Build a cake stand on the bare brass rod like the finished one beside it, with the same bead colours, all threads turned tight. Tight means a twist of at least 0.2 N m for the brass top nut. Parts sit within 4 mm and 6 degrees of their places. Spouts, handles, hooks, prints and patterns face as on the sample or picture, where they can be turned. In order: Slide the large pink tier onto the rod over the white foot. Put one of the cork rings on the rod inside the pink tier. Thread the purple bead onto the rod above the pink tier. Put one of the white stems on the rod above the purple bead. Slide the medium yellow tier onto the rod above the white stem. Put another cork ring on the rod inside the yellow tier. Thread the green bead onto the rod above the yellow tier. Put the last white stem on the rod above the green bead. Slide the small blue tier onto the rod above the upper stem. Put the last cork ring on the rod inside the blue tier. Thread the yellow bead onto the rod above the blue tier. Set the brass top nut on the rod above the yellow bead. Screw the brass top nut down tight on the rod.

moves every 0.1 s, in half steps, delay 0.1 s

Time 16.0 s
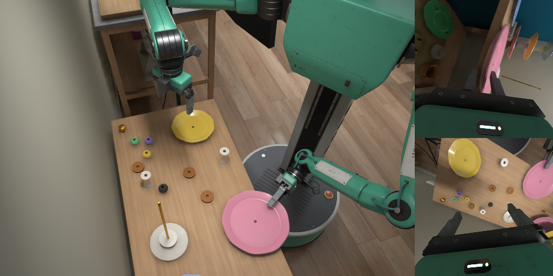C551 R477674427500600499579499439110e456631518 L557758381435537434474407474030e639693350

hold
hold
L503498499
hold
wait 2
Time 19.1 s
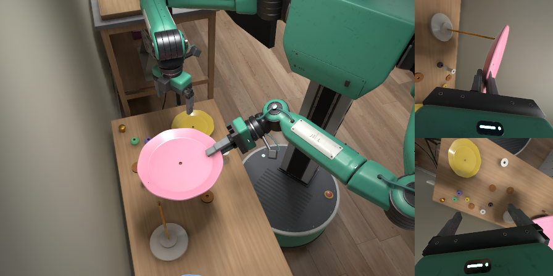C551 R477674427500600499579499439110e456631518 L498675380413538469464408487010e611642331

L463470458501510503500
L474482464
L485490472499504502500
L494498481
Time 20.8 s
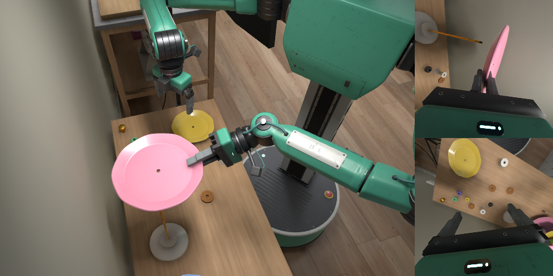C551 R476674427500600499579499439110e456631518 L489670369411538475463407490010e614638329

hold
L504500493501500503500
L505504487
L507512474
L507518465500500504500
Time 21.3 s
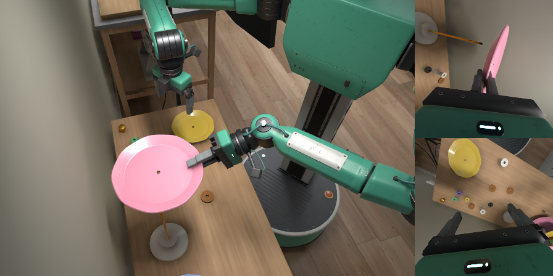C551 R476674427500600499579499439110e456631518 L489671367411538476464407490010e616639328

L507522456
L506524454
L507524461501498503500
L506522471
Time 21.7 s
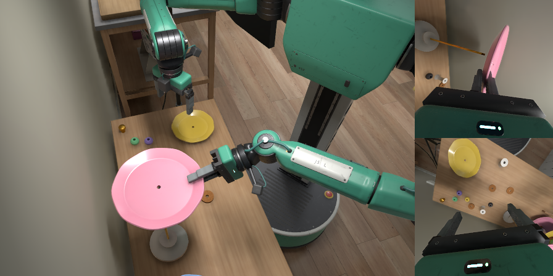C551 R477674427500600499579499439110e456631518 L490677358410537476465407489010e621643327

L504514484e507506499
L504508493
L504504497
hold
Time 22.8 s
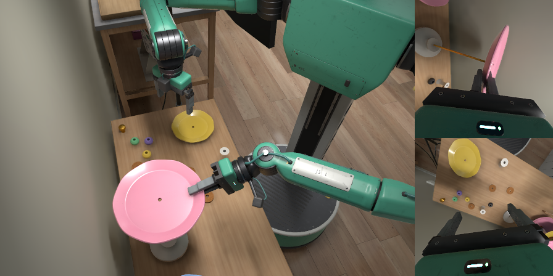C551 R476674427500600499579499439110e456631518 L490681354410537475465407488010e622644327

L500504500
L499504502
L502506501
L504506502
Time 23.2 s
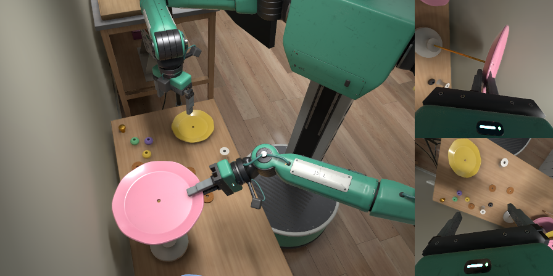C551 R476674427500600499579499439110e456631518 L489682354410537475465407488010e621645328

L504506500
L503506499
L503508499
L504508502
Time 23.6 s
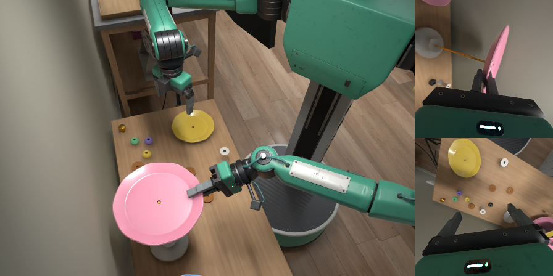C551 R477674427500600499579499439110e456631518 L489685354410537475465407488010e622647328

L504506502
L503506499
L503506499
L504506502
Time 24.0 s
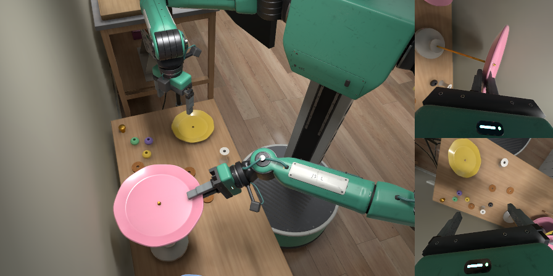C551 R476674427500600499579499439110e456631518 L489687354410537475465407488010e622649328

L504504502
hold
hold
hold
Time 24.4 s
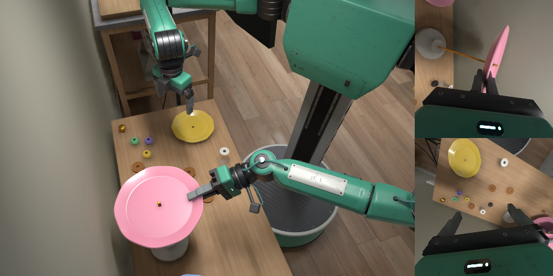C551 R476674427500600499579499439110e456631518 L489688354410537475465407488010e622650329

L504502502
L504512500
L504530500
L503548499
L502568501
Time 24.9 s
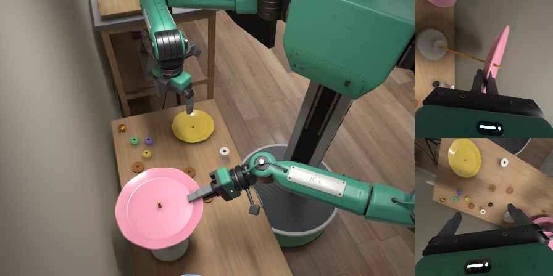C551 R477674427500600499579499439110e456631518 L489694354410536475465407489010e622655330

L504580502e501554521
L506588501e501558525
L504588500
L504590502
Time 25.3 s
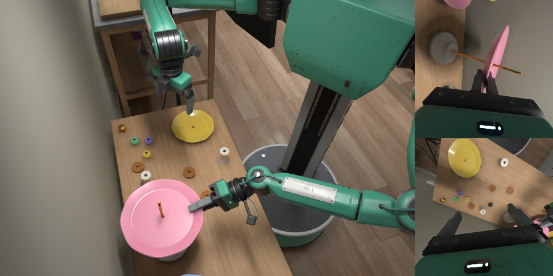C551 R476674427500600499579499439110e456631518 L489712354410536476465407488010e622668336

L504590502
L504590500499500502500
L504586500
L504580500e495550540
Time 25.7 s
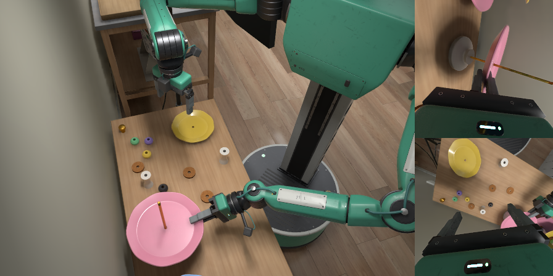C551 R477674427500600499579499439110e456631518 L489730354410536476466407489010e623679342

L504570502e492542537
L504552500e495534531
L504534502e498526526
L504516500e498514517
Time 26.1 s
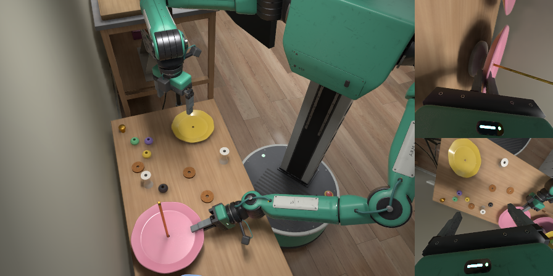C551 R476674427500600499579499439110e456631518 L489747354410536476466407489010e622689351

L504504500e500508509
Le498504504
hold
hold
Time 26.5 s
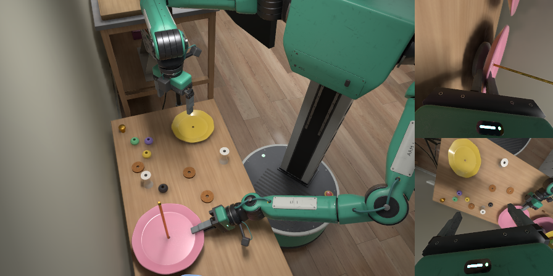C551 R477674428500600499579499439110e456631518 L489748354410535475467406489010e623690352

L502498501499500502500
hold
hold
L503496499
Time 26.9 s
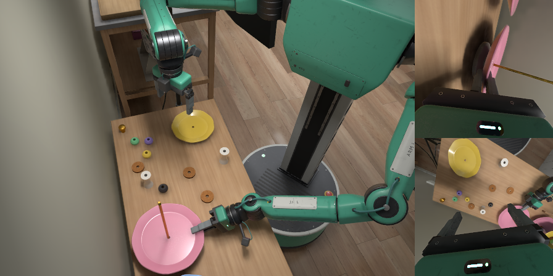C551 R477674427500600499579499439110e456631518 L489749354409534475468406489010e623691353

L502498501499500502500
hold
hold
hold
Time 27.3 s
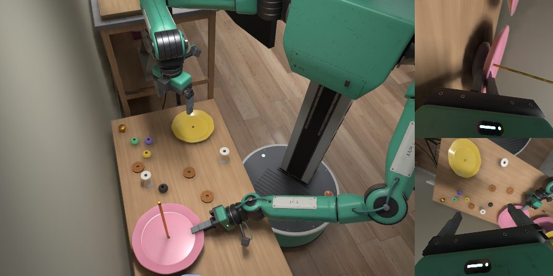C551 R477674427500600499579499439110e456631518 L489749354409534475468406490010e623691353

R503500499500500500461 L503496499500500500513
R503508499501504498500
R505518498501510494500
R506536497499518488500 L508498502502502496500
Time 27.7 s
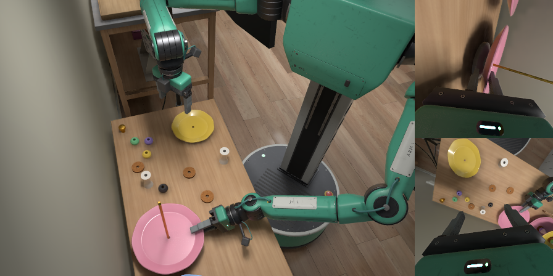C551 R476675427501600499579499438084e456631518 L489748354409534475468406490023e623691353

R508552493497526485500 L513496505
R511572492498534478500 L521490507501500498500
R512586490499540472500 L531488509
R511594488500544469500 L542482510
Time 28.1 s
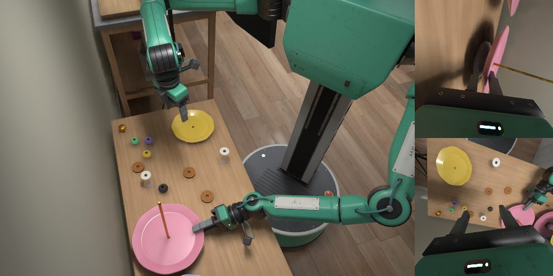C551 R478687426513599497565489425071e457635520 L491748355410536476466407489023e625690351

R511598488503546468500 L552480513
R512598486506546467500 L563478517
R512596486507544465500 L574478518500500500537e560488475
R511594488509542464500e506540480 L586480522e568488477
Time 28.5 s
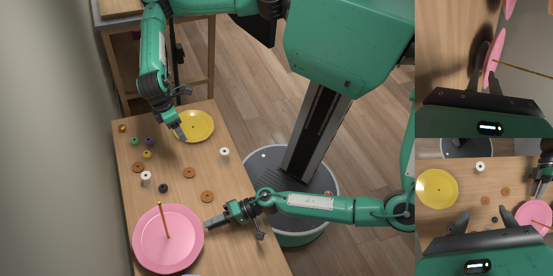C551 R480711422539592491527479406071e459646519 L504744359410536475466407489023e638687345

R510594489513542466500 L592480523e578490484
R511592488516540465500 L600482525e585490488
R511588488517536466500 L604482525
R508574488515528472500 L607482524
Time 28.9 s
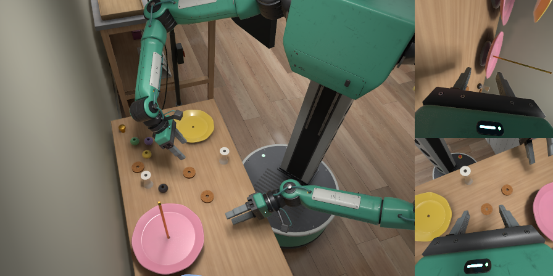C551 R481730420557581486495486401071e460653515 L522740363410537475465407489060e652685342

R506558492512522477500 L605482523
R505540496510516485500 L606482526e589480501
R504524497506510492500 L606482526e589474503
R503508499502504496500 L604482525e590472508
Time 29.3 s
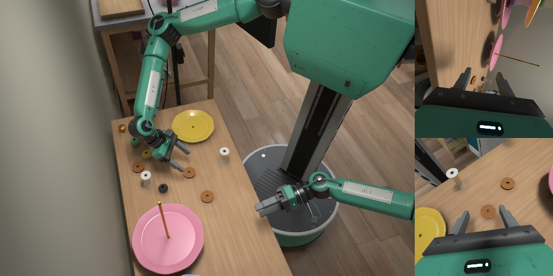C551 R483743418569571482476499403071e462663510 L545737368410537475465407488060e672682342

L606484526e590470513
L606482526e589464515
L604482525e586458517
L603484524
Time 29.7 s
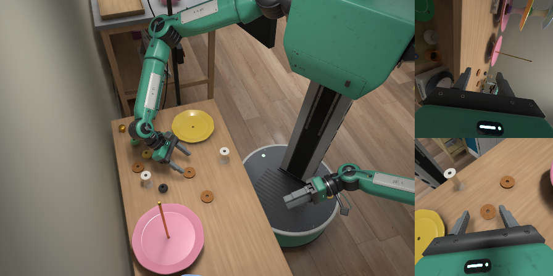C551 R483745417570569482475500403071e463664509 L571732374410536475465407488060e697673346

L596486523500502500500
L584486521
L566488516
L545492512
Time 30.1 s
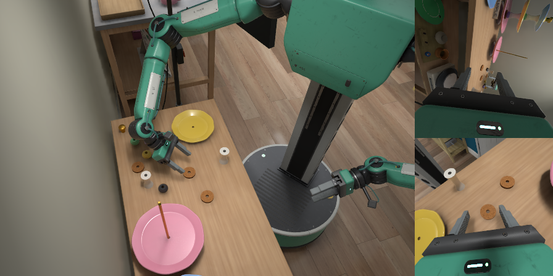C551 R483745417569570482475500403071e463664509 L589730378410537476465407488060e709665349

L528496508
L514498503
hold
hold
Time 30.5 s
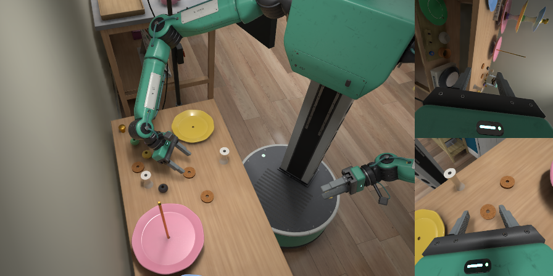C551 R483745417569570482475500403071e463664509 L596729380410536476465407488060e714661351

hold
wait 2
L499500502
hold
L499500502
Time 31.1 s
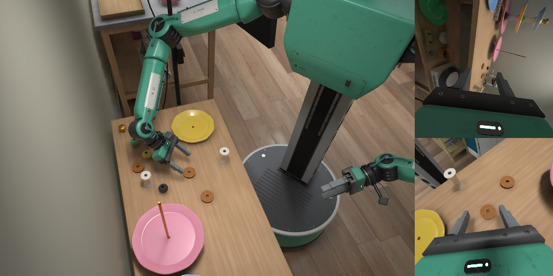C551 R483745417569570482475500403071e463664509 L596729380410536476465407488060e714661351

hold
hold
R505502498
R507508495
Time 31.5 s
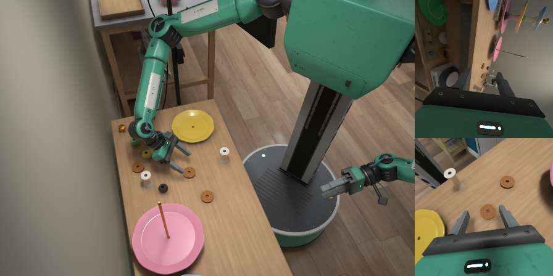C551 R483745417569570482475500403071e463664509 L596729380410536476465407488060e714661351

R511518492
R514526491
R515530492
R514532494
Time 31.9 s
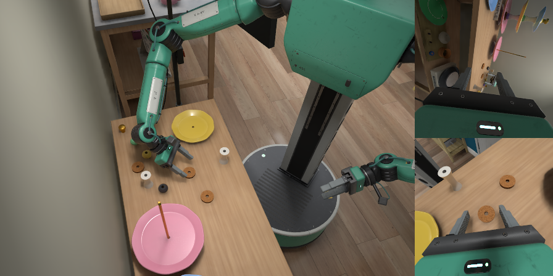C551 R486750415570569482475500403071e464667506 L596729380410536476465407488060e714661351

R511528497
R507520499
R502512501
R502506501
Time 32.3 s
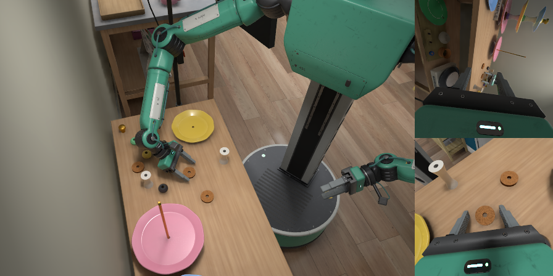C551 R487756414570570482474500403071e465670504 L596729380410536476465407488060e714661351

hold
hold
R502498501500500500460
R501498503500500500460
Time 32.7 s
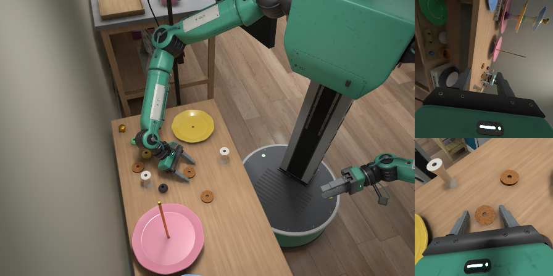C551 R487756414570570482474500403071e466671504 L596729380410536476465407488060e714661351

R501498503500500500460
R502498501500500500460
R500498500500500500490
R500498500500500500490
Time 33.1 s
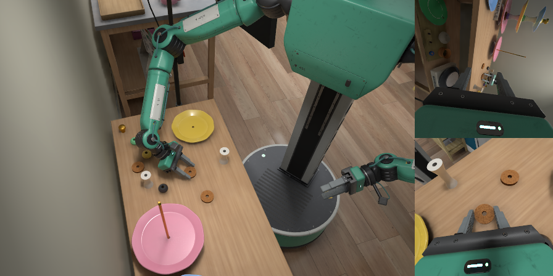C551 R487756414570569482474500403046e466670504 L596729380410536476465407488060e714661351

R502498501500500500490
hold
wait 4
R501492503
R501486503
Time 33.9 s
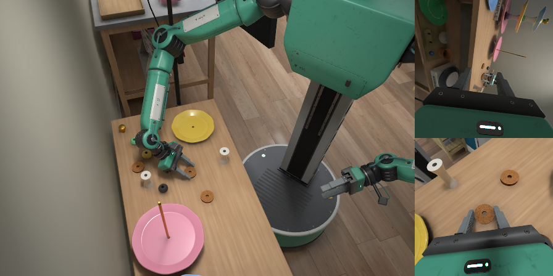C551 R487756414570569482474500403046e466671504 L596729380410536476465407488060e714661351

R500474500
R500464500
R500452496500502500500
R498442490500506500500
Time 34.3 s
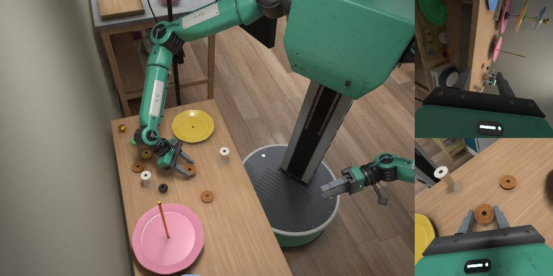C551 R487748414569570482474500403046e464667506 L596729380410536476465407488060e714661351

R493434478500510500500
R488430467500516500500
R484426453500522500500
R479424444500526500500e487472491
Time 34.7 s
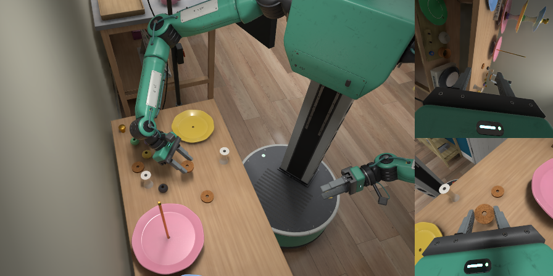C551 R485735408567570475465501406046e462663508 L596729380410536476465407488060e714661351

R477424436497528501500e487472486
R475424435497530501500
R473422434500532500500
R473422434500532500500
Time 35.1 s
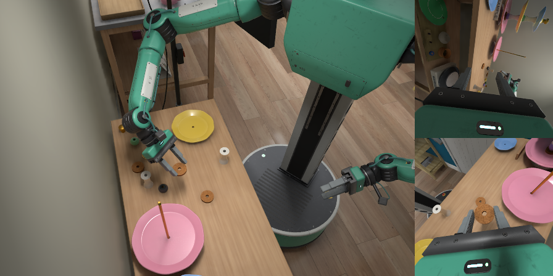C551 R478716393559570460443501418046e459655505 L596729380410536476465407488060e714661351

R473422434497530501500
R473422434499530502500
R473422434499532502500
R472424436499532502500
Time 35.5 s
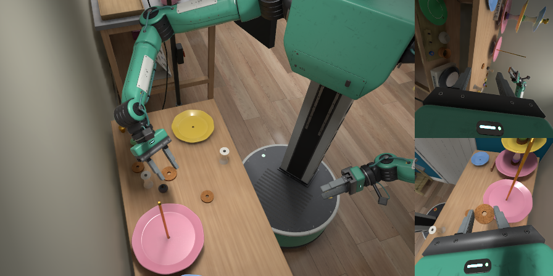C551 R472700378548570447425500433046e457650500 L596729380410536476465407488060e714661351

R473424439498530499500
R474428441498528499500e492466462
R478438450499526502500e494470468
R483448459499520502500e497478471
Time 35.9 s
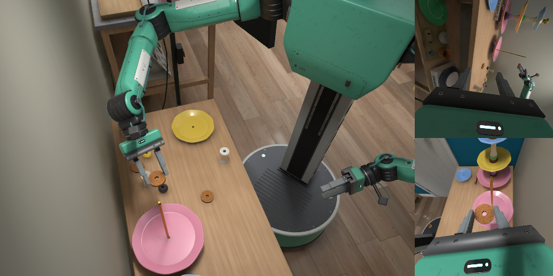C551 R467686366537570438414500449046e456645494 L596729380410536476465407488060e714661351

R489464474500514500500
R492476485499508502500
R498490495499504502500
R500496500
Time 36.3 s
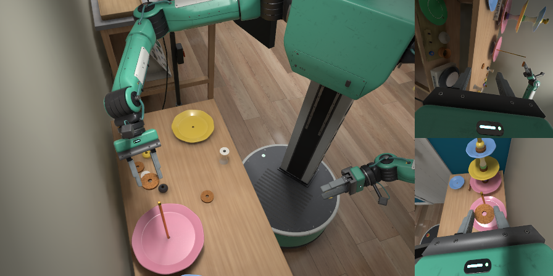C551 R465679361530570435410499457046e455641490 L596729380410536476465407488060e714661351

R501498503
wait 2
R504498497
R507498490
R513498480
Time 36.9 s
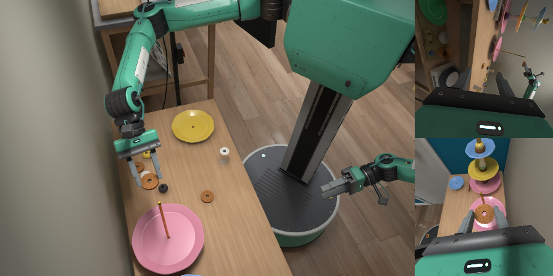C551 R465679360530570435410499457046e455641489 L596729380410536476465407488060e714661351

R517496471
R522496462
R524496458
R523498460
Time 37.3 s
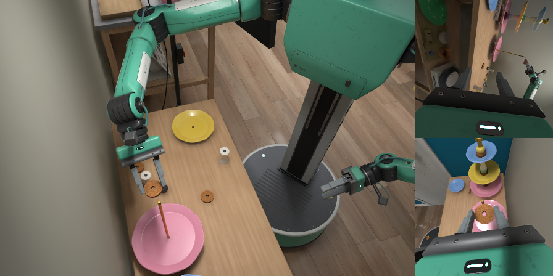C551 R469679352531570435410500457046e456641481 L596729380410536476465407488060e714661351

R518500469
R512504481
R509508491
R504510497
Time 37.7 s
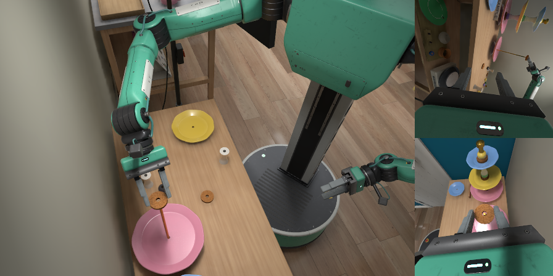C551 R472680346530570435410500457046e457642475 L596729380410536476465407488060e714661351

R502510501
R501510503
hold
hold
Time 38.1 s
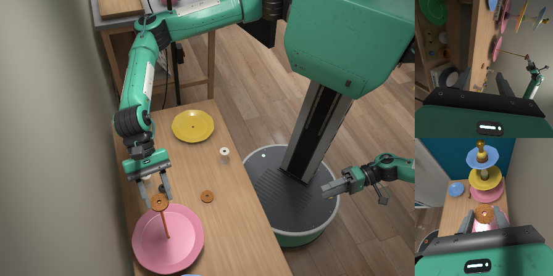C551 R472681346530569435410499457046e458643475 L596729380410536476465407488060e714661351

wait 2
R502508501
R499506502
R501504503
R504502502
R504498502
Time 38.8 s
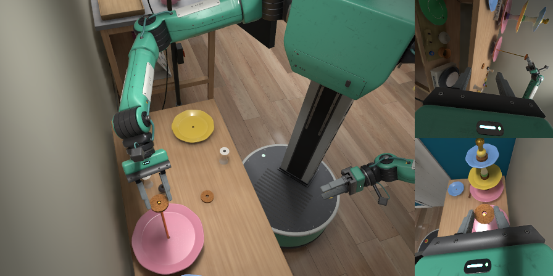C551 R472682346530570435410500457046e458643475 L596729380410536476465407488060e714661351

hold
R503500504
R501502503
R502504501502500501500
R502504501
